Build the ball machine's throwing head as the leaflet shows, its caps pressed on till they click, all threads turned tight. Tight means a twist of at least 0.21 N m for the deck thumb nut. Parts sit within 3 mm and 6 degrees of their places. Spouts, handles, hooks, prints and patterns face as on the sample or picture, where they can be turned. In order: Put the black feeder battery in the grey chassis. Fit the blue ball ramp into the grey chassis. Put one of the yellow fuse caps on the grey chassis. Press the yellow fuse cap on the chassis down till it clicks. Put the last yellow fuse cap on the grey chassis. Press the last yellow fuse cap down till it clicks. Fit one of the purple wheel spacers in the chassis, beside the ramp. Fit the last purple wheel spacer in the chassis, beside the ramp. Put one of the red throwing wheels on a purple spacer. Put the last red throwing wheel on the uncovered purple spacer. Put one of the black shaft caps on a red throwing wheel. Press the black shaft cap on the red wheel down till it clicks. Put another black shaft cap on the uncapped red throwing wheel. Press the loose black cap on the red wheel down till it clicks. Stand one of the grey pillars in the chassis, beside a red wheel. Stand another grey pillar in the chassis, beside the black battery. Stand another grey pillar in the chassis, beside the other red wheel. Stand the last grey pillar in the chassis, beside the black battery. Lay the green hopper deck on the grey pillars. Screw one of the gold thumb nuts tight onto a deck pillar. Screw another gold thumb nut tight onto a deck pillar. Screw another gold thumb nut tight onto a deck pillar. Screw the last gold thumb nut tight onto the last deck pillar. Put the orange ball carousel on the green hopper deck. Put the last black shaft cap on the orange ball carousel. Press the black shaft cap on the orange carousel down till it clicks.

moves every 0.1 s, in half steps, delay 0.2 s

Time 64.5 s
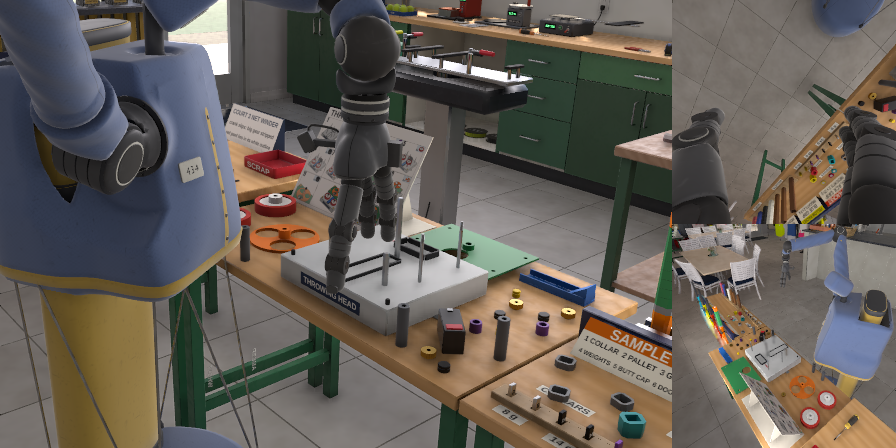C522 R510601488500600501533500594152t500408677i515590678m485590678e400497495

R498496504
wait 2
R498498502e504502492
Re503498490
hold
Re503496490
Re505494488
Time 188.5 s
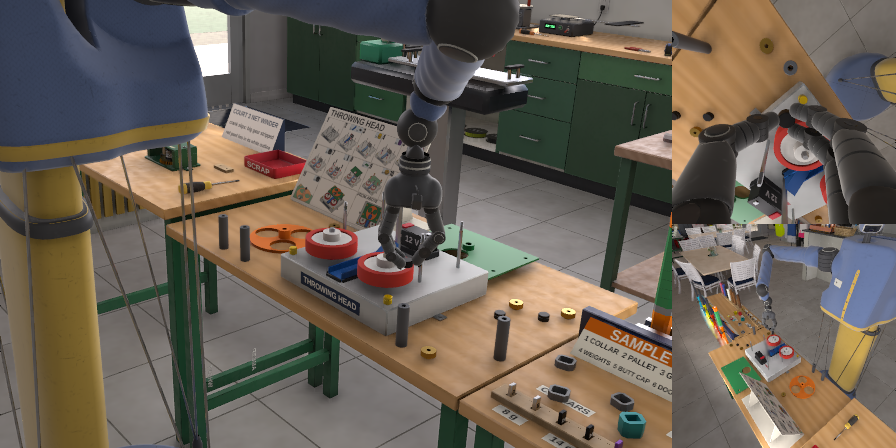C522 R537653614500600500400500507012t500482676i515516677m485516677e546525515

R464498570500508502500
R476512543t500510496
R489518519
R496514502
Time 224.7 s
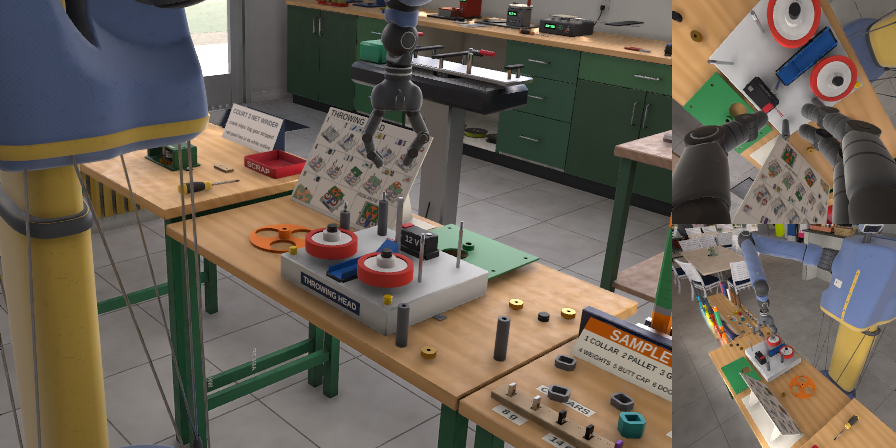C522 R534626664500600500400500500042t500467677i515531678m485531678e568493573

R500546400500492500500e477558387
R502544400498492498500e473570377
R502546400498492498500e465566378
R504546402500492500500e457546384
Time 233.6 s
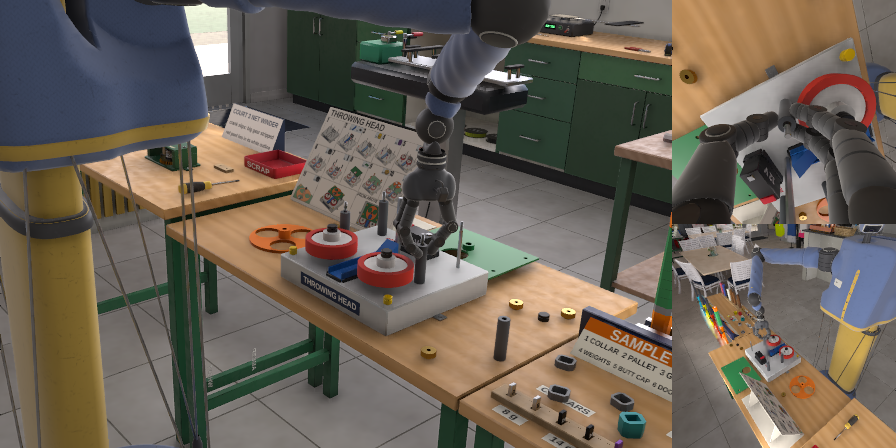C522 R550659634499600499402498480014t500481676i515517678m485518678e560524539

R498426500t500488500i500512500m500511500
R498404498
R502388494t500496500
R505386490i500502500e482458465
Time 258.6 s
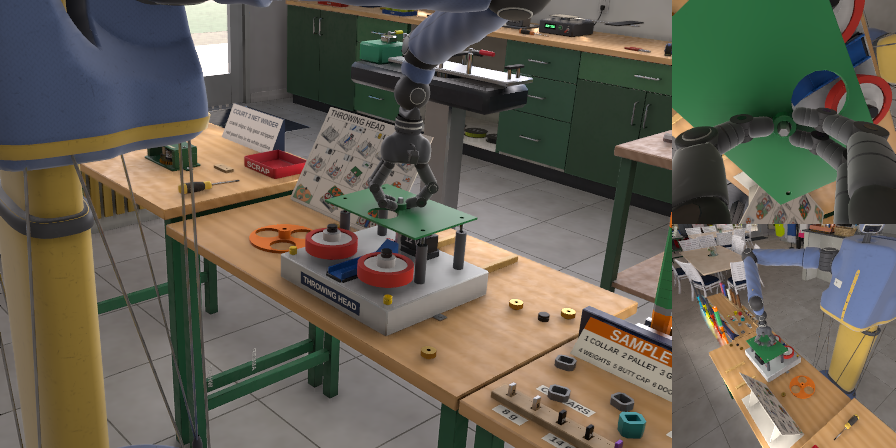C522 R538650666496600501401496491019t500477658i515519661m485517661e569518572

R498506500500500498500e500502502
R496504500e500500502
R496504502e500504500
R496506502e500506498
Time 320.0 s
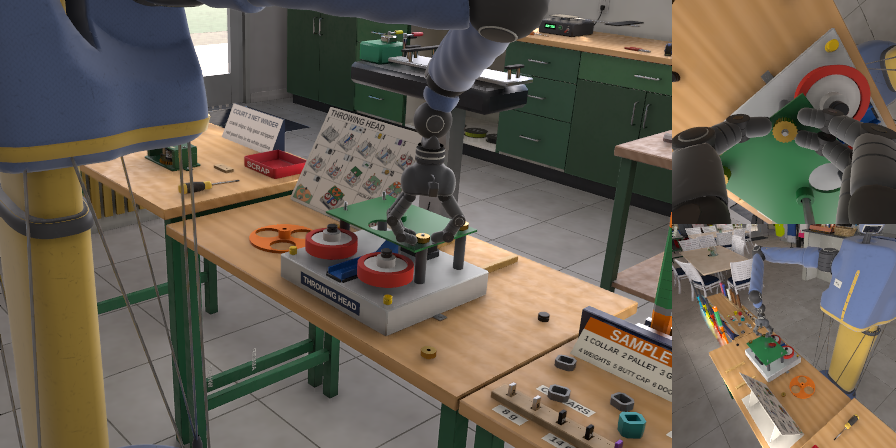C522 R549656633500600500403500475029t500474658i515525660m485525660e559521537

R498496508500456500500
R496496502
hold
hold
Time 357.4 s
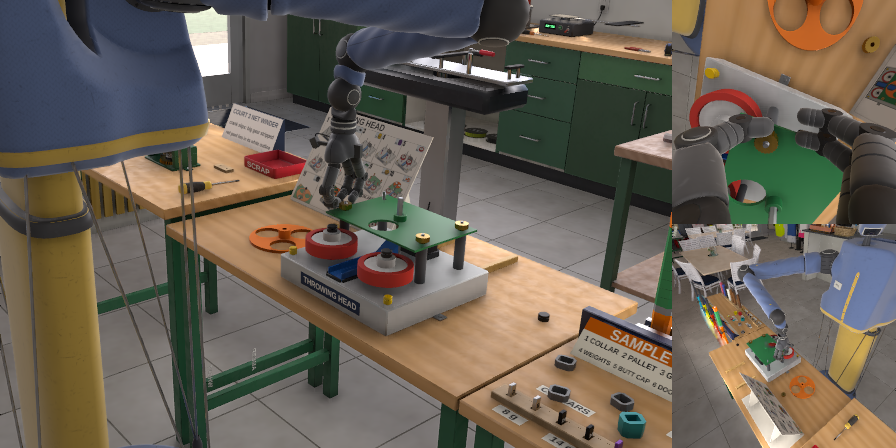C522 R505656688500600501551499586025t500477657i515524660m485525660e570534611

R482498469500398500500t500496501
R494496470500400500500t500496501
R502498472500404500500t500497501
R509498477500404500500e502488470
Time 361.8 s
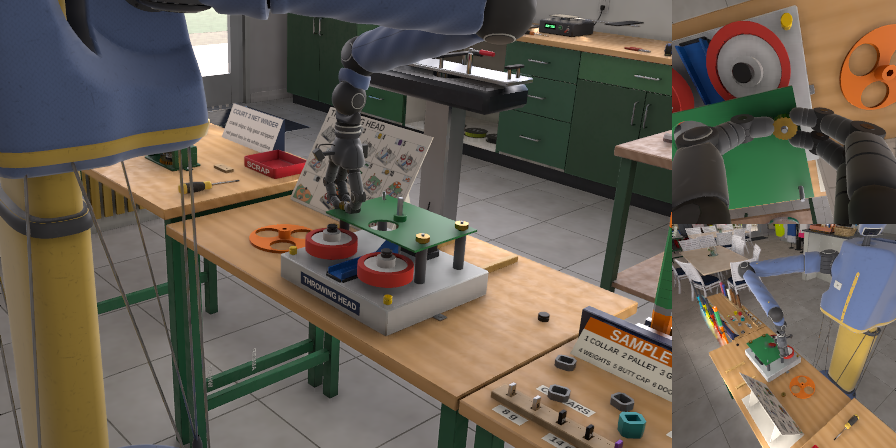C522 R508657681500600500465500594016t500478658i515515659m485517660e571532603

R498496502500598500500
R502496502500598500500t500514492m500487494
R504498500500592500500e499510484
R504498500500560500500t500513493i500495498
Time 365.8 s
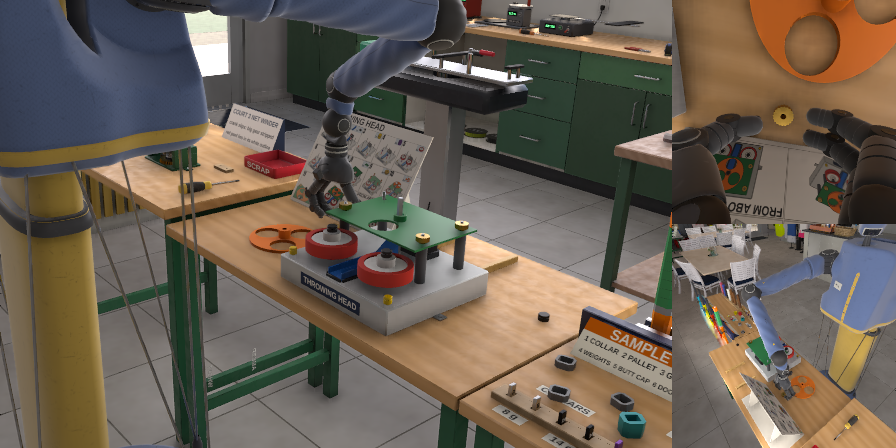C522 R501686743500600500425500566050t500463660i515536661m485535662e551544664

R502536496e490522503
R500532500t500511499i500488499m500489499
R496526498t500503500i500496500m500496500
Rt500502498i500497498m500497498
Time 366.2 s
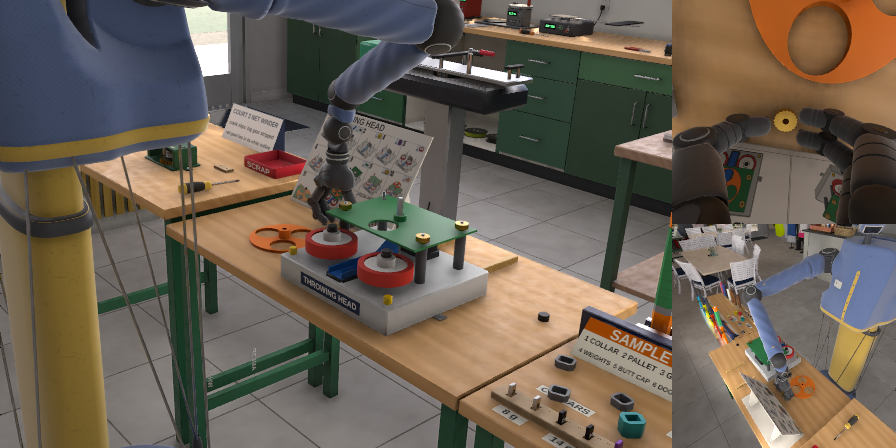C522 R502693742500600499425500566026t500475659i515524660m485524660e550548664

R498500500t500508495i500493496m500492496
R498498500t500515491i500487493m500486493
Rt500515492i500487494m500486494
Rt500515493i500487494m500486494
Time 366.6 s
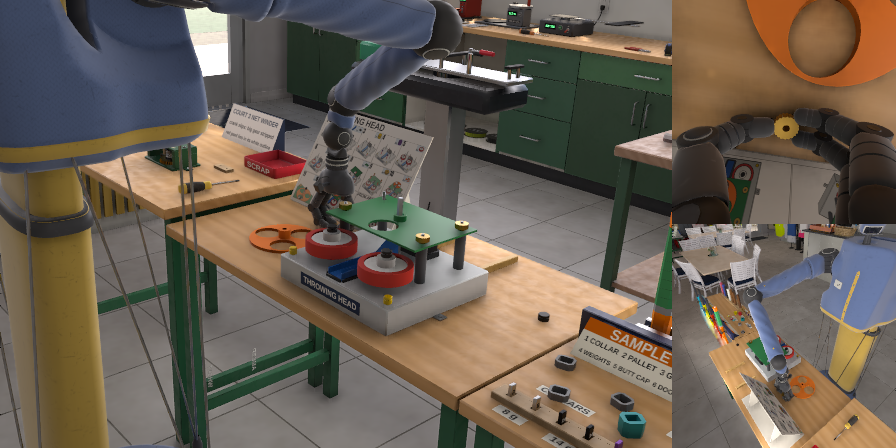C522 R502695742500600500425500566017t500480656i515519658m485519658e549549664

Ri500487495
hold
hold
hold
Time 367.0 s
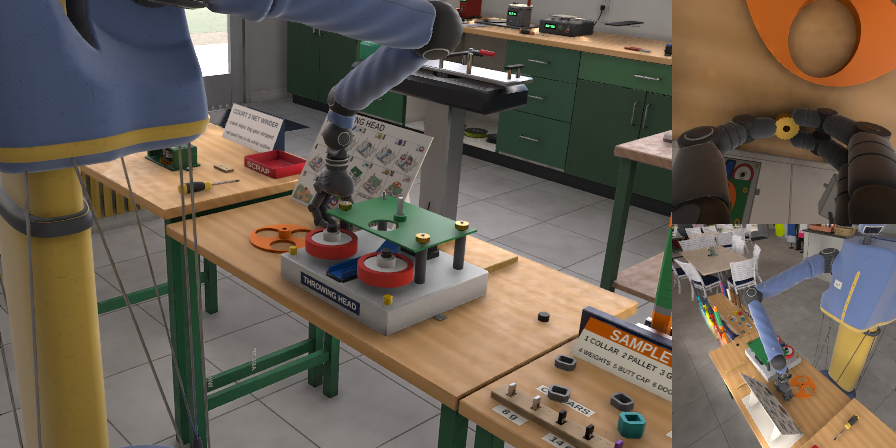C522 R502694742500600500425500566016t500480657i515519659m485518659e549549664

R498478500
R498454498500498498500t500513493i500488494m500488494
R502424496500490498500m500488495
R505406488500480500500t500513494i500488495e523428485
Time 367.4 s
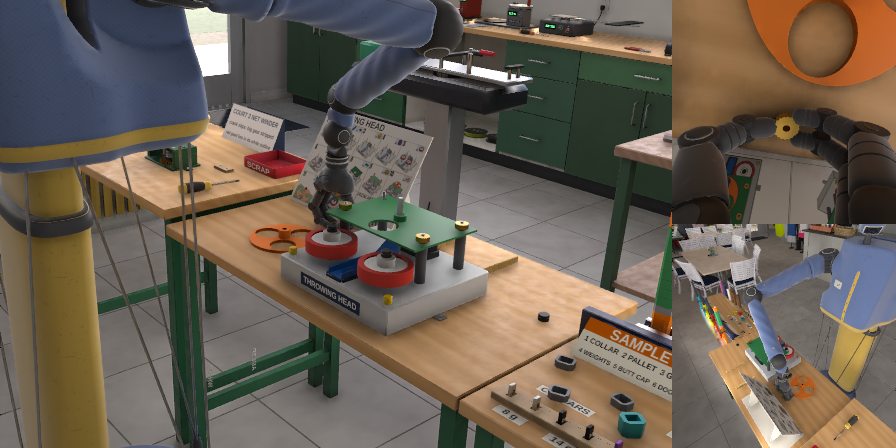C522 R502689742500600500424500565016t500480657i515519659m485518659e550547664

R515396479500464500500t500512494e527410478
R518402471500452500500i500489495e528412468
R524416467498442500500e526420464
R526432462498438502500e524428467
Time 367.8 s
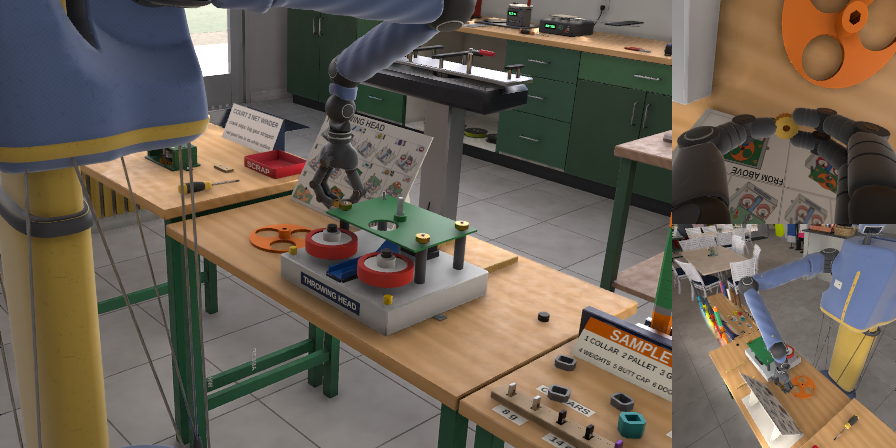C522 R505671738501600501412500547016t500480657i515519659m485518659e556530659

R526448462498436500500t500511495m500489495e518436467
R526454464498436500500e514442469
R526464462498436500500i500490495e516452463
R526466462500438500500m500490495e514450463
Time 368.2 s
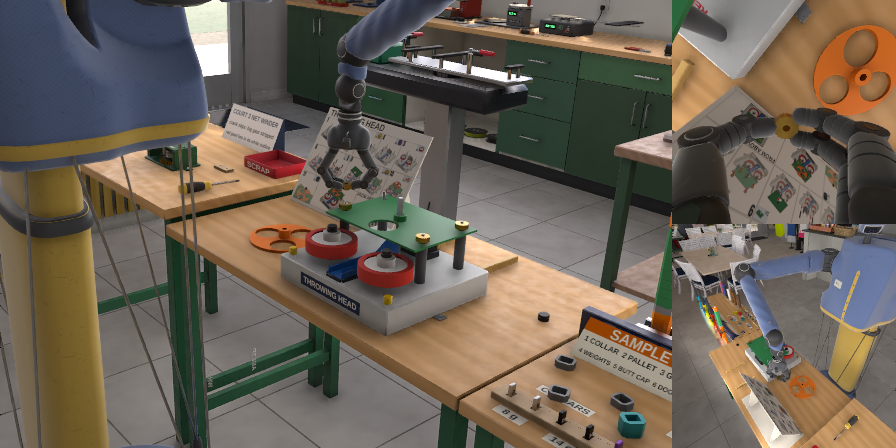C522 R511659730500600501400500502016t500480657i515519659m485518659e560516652

R524472463500436500500
R526474460498436500500
R526474462498438500500
R526474462500438500500e515482451
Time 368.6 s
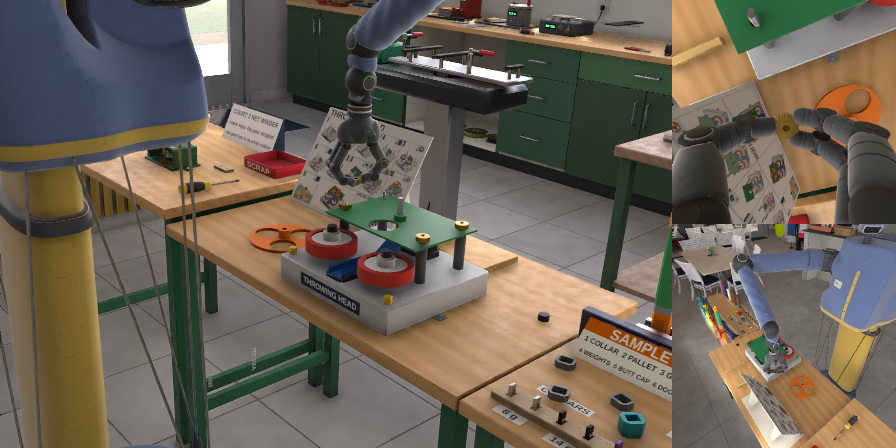C522 R516654722500600501409500458016t500480657i515519659m485518659e562506644

R524476463500438500500e519498443
R526476460500436500500
R526478460498436500500
R526480462498436500500e515502445
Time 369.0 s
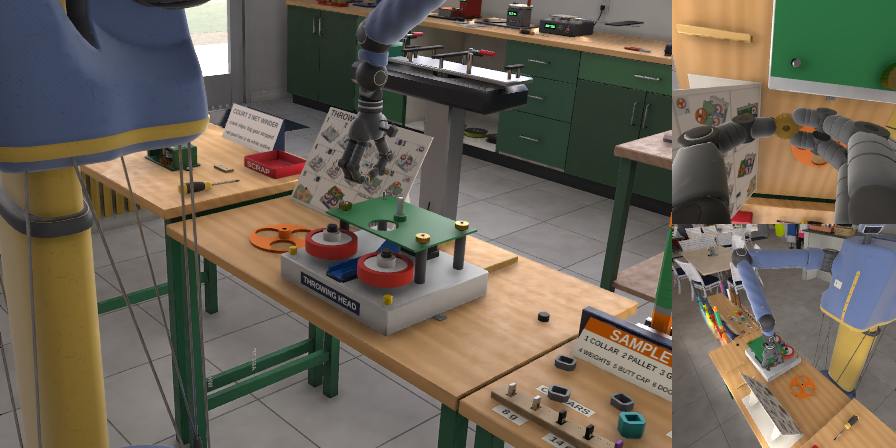C522 R522649714499600501437500422016t500480657i515519659m485518659e565502634

R524482465500438500500e517512439
R526488462500440500500e511498449
R522494467500446498500
R517502475500456498500e508508465
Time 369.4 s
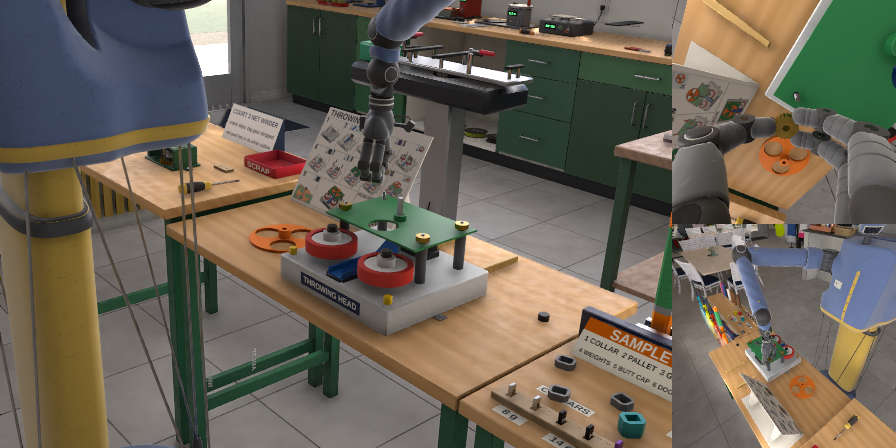C522 R528646706499600500478500402016t500480657i515519659m485518659e568500623

R509512485500472500500e510532469
R504520492498486500500e509540481
R500514498e505528490
R496504500500500498500e502514496
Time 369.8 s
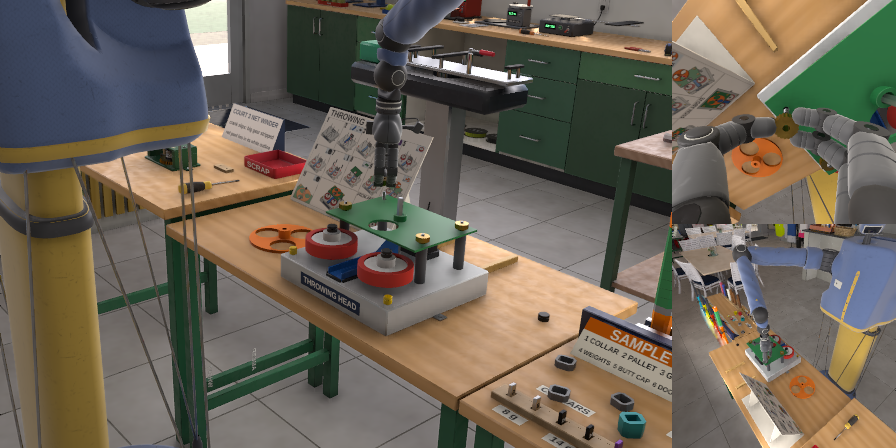C522 R531649702499600500501500400016t500480657i515519659m485518659e569504618

hold
R496494500
R496498498500500500500
hold
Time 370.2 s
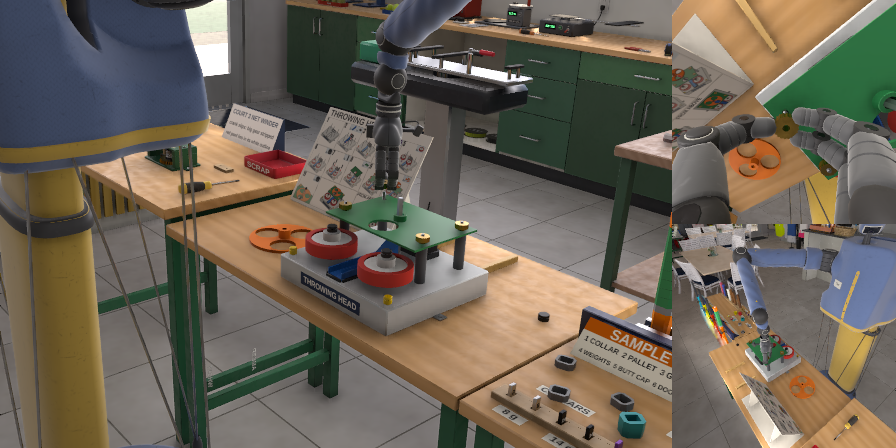C522 R531649702500600500501500400016t500480657i515519659m485518659e569505618

R498498502
R498500502
R498504502
R498506500
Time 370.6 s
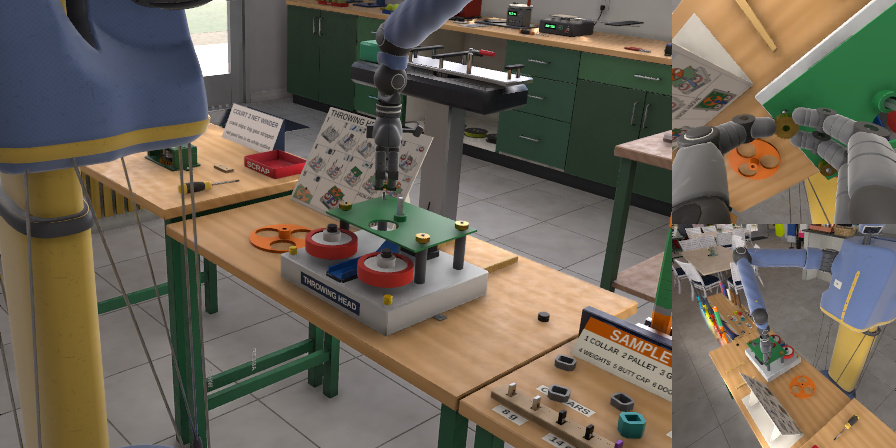C522 R531649702499600500501500400016t500480657i515519659m485518659e569505618

R496506500
R496506500
R498508500
R498508500
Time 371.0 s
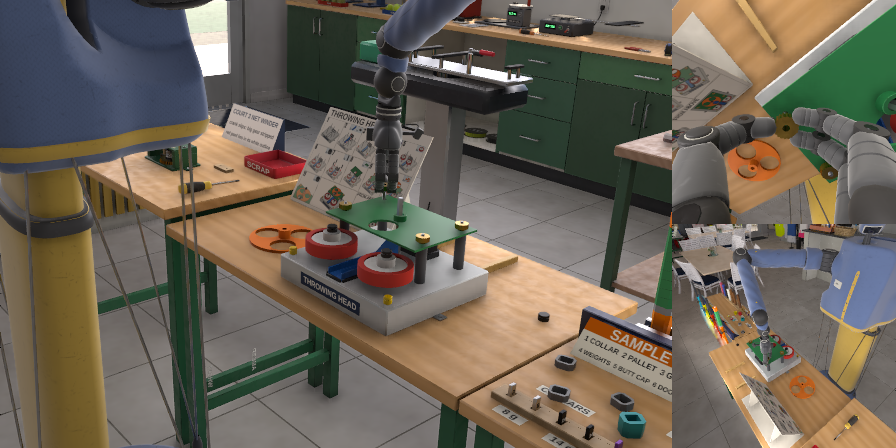C522 R531651702500600500501500400016t500480657i515519659m485518659e569507618

R496508500
R496506500
R498506500
R498506500
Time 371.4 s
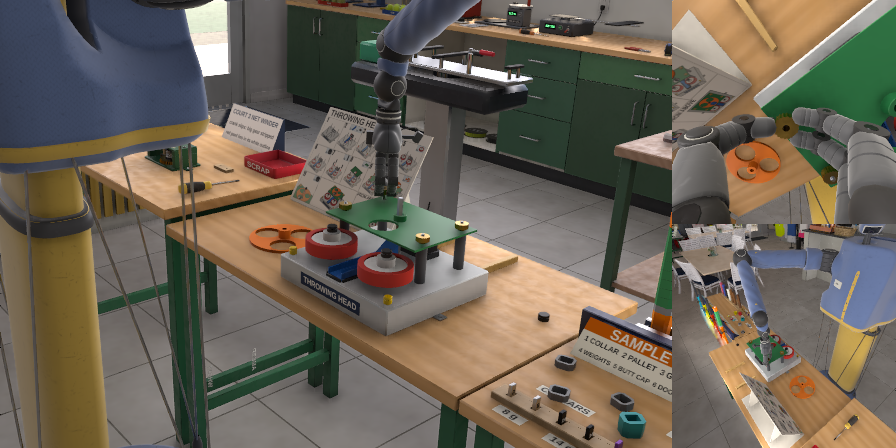C522 R531653702499600500501500400016t500480657i515519659m485518659e569508619

R498508500
R498508500
hold
R496500500
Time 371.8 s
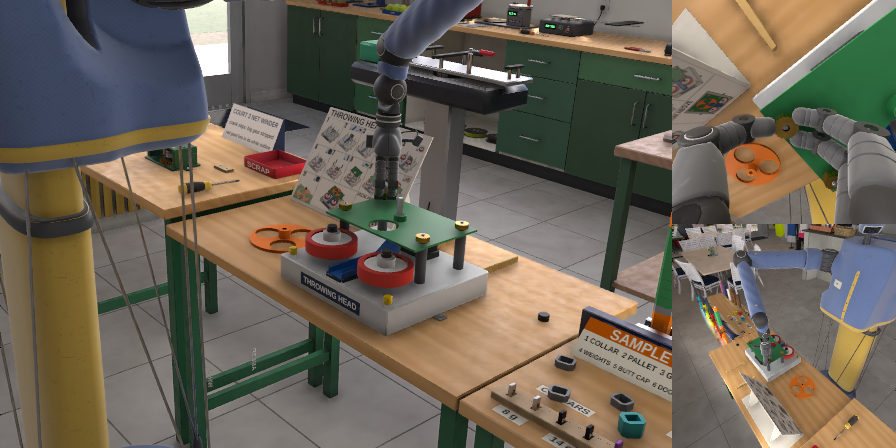C522 R531655702500600500501500400016t500480657i515518659m485518659e569510619

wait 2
R498500500500534500500
R498498500500570498500e503520488
R498498498500592498500
R498500498500598500500
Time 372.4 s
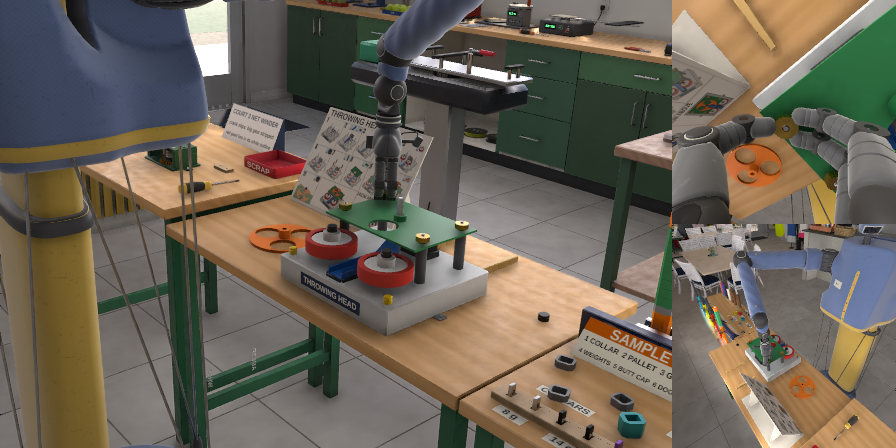C522 R532655702500600500478500403016t500480657i515518659m485518659e569512618

R498500498500600500500
R498500498500600500500e503524486
R496500498500600500500
R496498498500600500500
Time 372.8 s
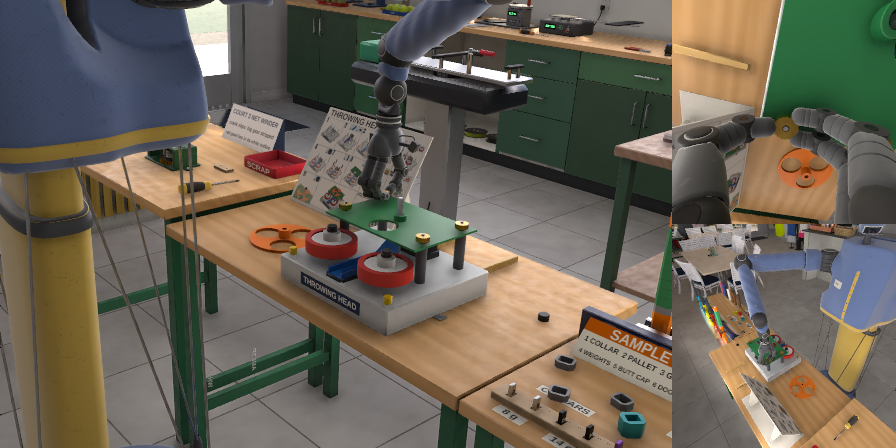C522 R532656702500600500419500441016t500480657i515518659m485518659e570518615

R496500498500598500500e501526486
R496500498500598498500
R496498498500600498500
R494500498500600500500
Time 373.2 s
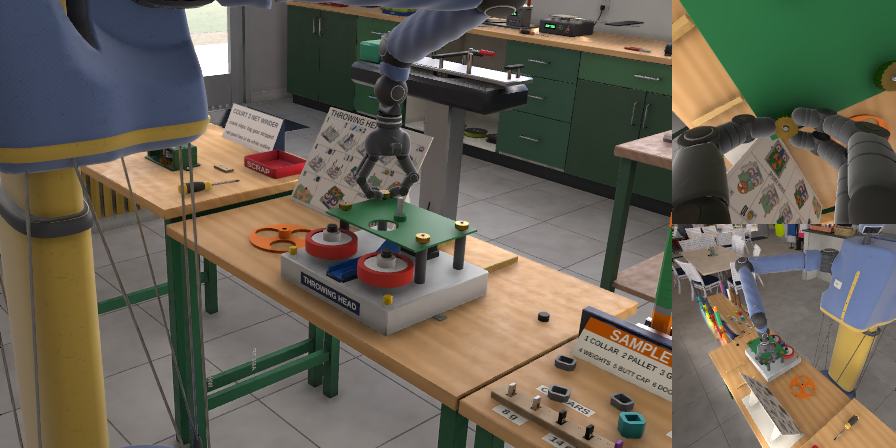C522 R532656701500600500400500500016t500480657i515518659m485518659e570522612

R494500498500600500500e499526490
R494498498500600500500
R494500500500600500500
R494500500500600500500e499524490
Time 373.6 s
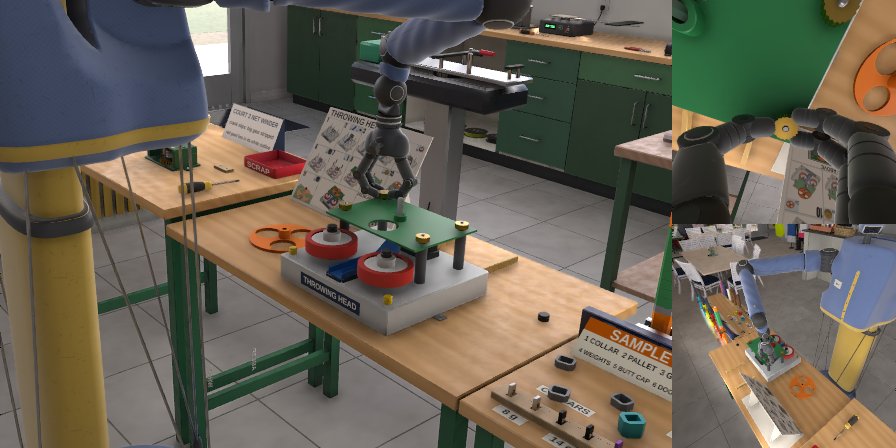C522 R532656701500600500425500566016t500480658i515518659m485518659e570527610

R494500500500598500500
R494498500500598500500
R494498500500600500500e498524492
R494500500500600500500
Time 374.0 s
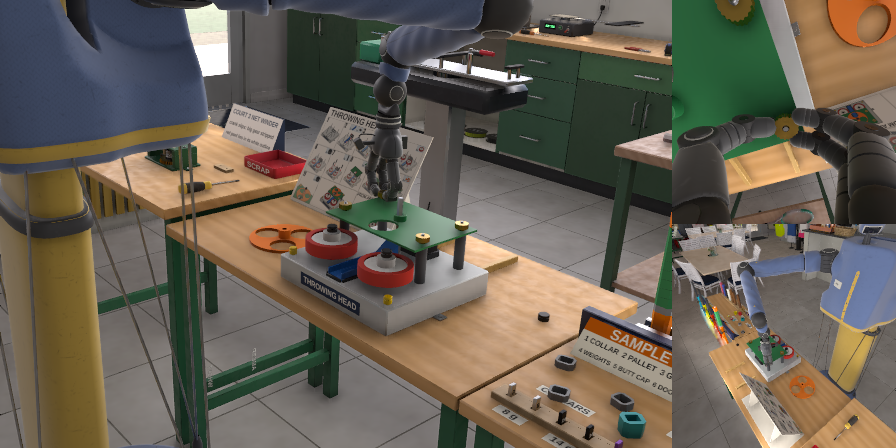C522 R531656701500600500496500600016t500480658i515518659m485518659e570532608

R494500502500600500500
R494500502500600500500e498520494
R496500502500584500500
R496500502500546500500
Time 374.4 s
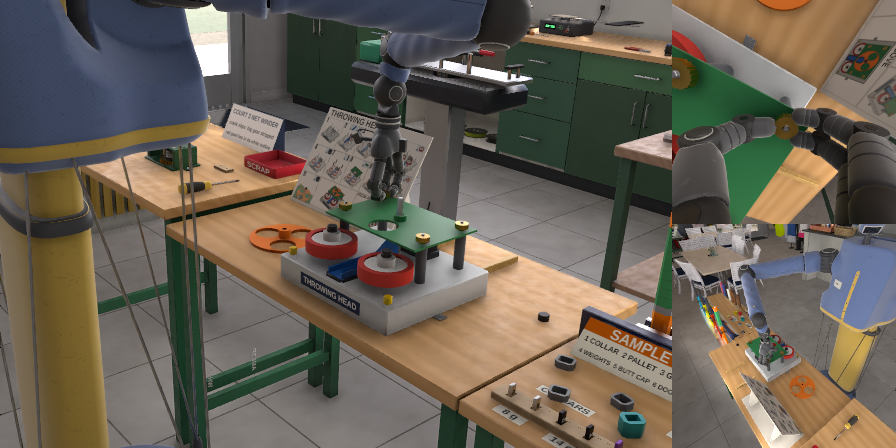C522 R531656701500600500556500583016t500480657i515518659m485518659e570536606

R496498500500516500500
hold
hold
R496500502498496498500t500508496i500494497m500494497e500494508
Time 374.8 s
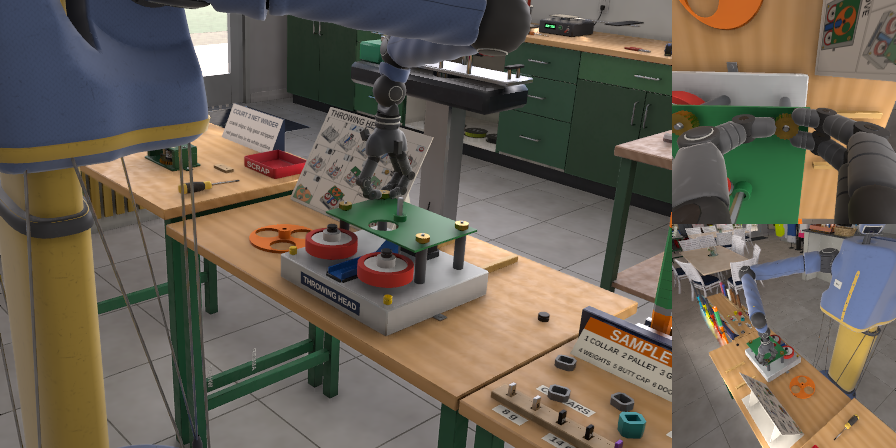C522 R531656701499600500578500562016t500480657i515518659m485518659e570537606

R498500502498490498500t500501500i500499500m500499500e501480516
R498500502500472498500t500499500i500501500m500501500e503462516
R498500500500450500500t500498500i500502500m500502500
R500500498500424500500t500497500i500503500m500504500e502474504
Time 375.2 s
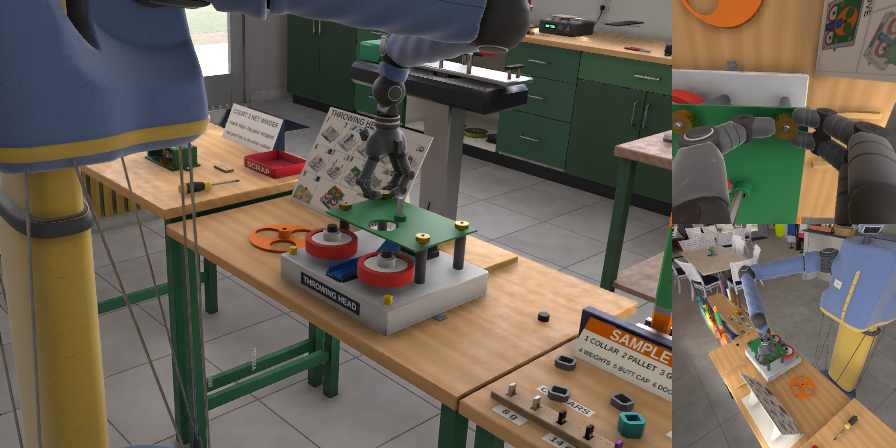C522 R531656701500600500575500566018t500479658i515519659m485519659e570533608

R502500498500406500500t500497500i500503500
R504496500500400500500t500497500i500503500m500503500
R502496502500402500500e500478506
R502496504500404500500
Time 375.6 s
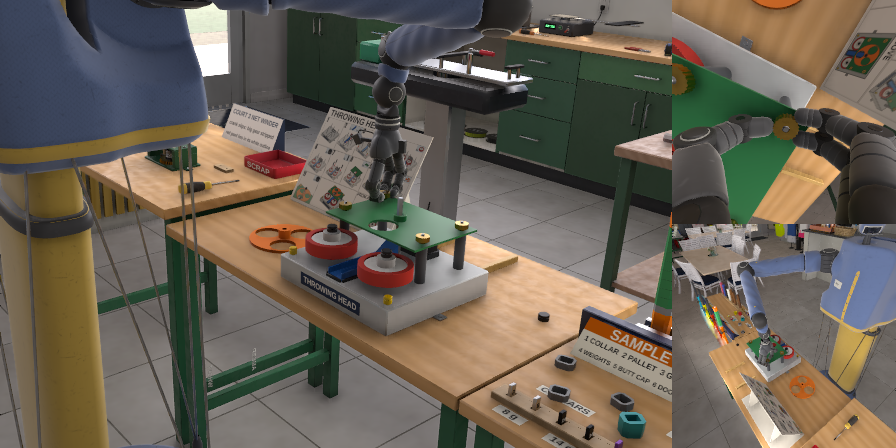C522 R532656701500600500528500596025t500475658i515522659m485522659e570528609

R502496506500408498500i500501501m500501501
R500498508500410500500t500500501m500501501
R499498510500406500500i500501501
R499498510500402500500
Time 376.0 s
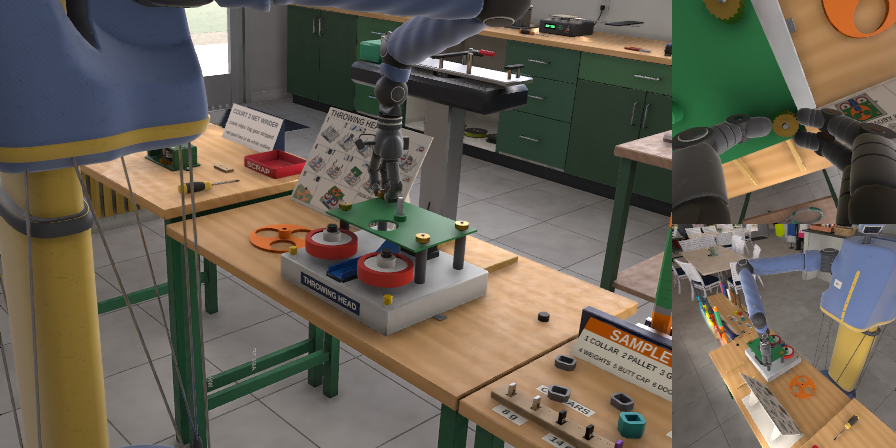C522 R533656702501600500461500592028t500474658i515524659m485524659e570524612

R495496510500400500500m500501500
R491496511500400500500
R486496509500398498500
R484496505500396498500e499476518
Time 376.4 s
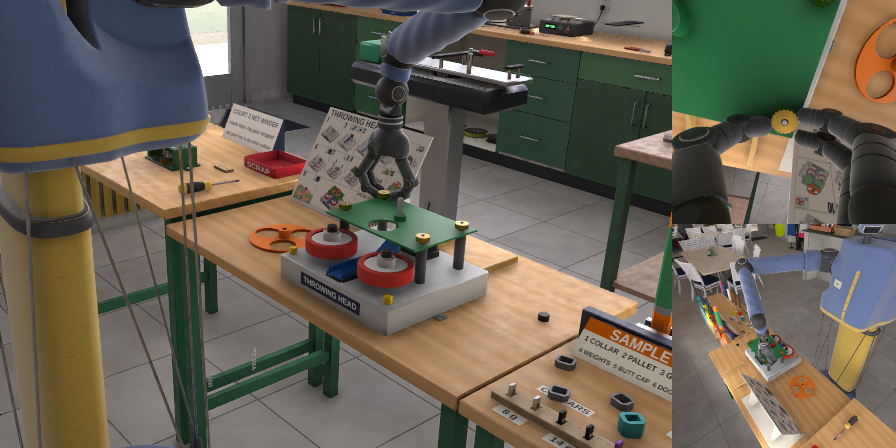C522 R532656704500600500407500536028t500474659i515524660m485525660e570521615

R482496503500394500500
R482498501500394500500
R482498497500396500500e497474516
R483496491500394500500e497466514
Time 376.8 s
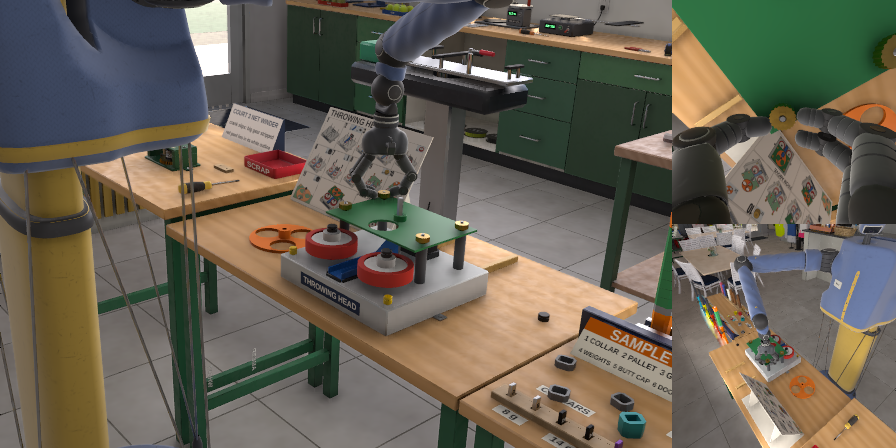C522 R530656705500600500404500472028t500474659i515524660m485525660e569516619

R483496489500394500500e498470506
R485500485500396500500e498476504
R491496482500398500500e498478500
R495496480500400500500e498470500
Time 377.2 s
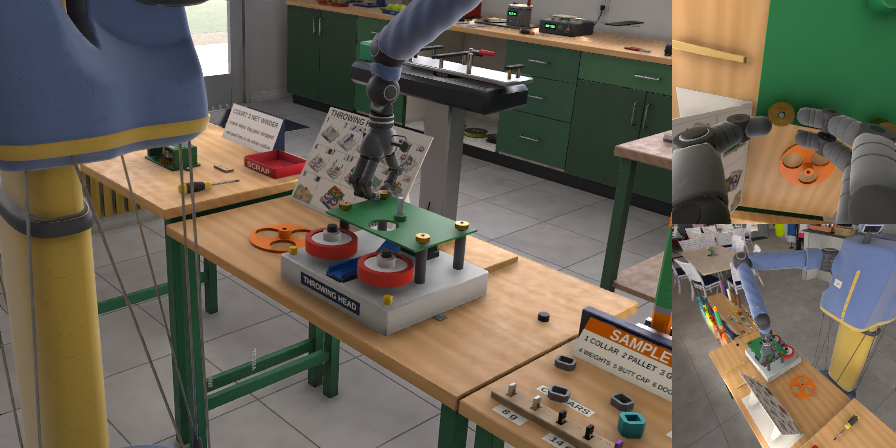C522 R526656702500600500459500409028t500474659i515524660m485525660e569510622

R499498478500398500500
R505496480500398500500
R509498479500402500500
R511498483500404500500e498472496
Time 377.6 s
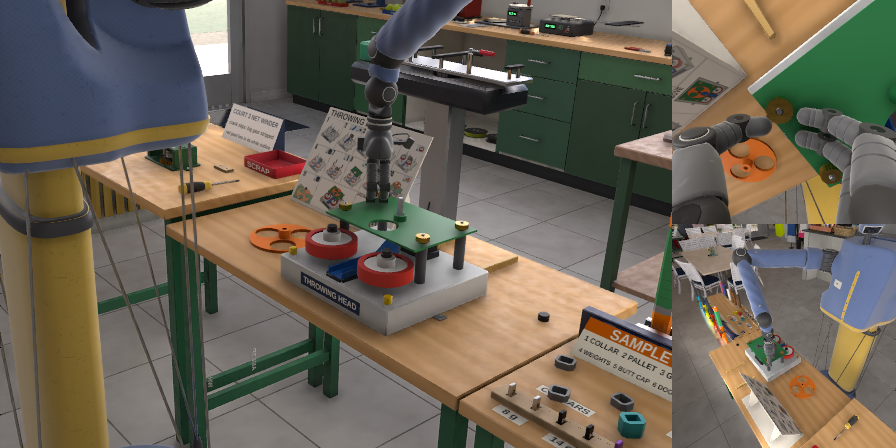C522 R527656698499600500522500402028t500474659i515524660m485525660e568503622

R515498487500404500500e494470506
R520496491500402498500
R522496495500402498500
R524496505500402500500
